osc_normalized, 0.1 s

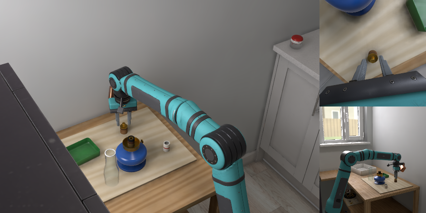R 721 348 67, 0 0 -100, 0 100 0, 36. Camera -767 530 1374, 76 -17 -63, -20 -98 2

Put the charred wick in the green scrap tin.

[-0.070, -0.004, 0.095, 0.010, 0.002, 0.000, 0.17]
